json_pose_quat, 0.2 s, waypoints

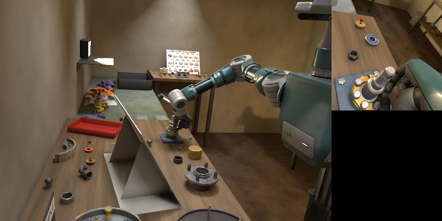R 278 -625 51, 12 -9 -99, -70 -72 -2, 1, tips 18 34 106, 19 56 108, 7 45 63, -10 43 56, -22 42 51. Base. Camera 599 636 555, -19 -94 -29, -98 17 8
{"arm": {"position": [0.278, -0.625, 0.051], "rotation": [0.018, 0.924, -0.376, 0.072], "gripper": 0.001, "thumb": [0.018, 0.034, 0.106], "index": [0.019, 0.056, 0.108], "middle": [0.007, 0.045, 0.063], "ring": [-0.010, 0.043, 0.056], "little": [-0.022, 0.042, 0.051]}, "base": [0.000, 0.000, 0.000]}

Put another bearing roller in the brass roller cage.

{"arm": {"gripper": 0.005, "thumb": [0.018, 0.031, 0.106], "index": [0.019, 0.059, 0.108]}}
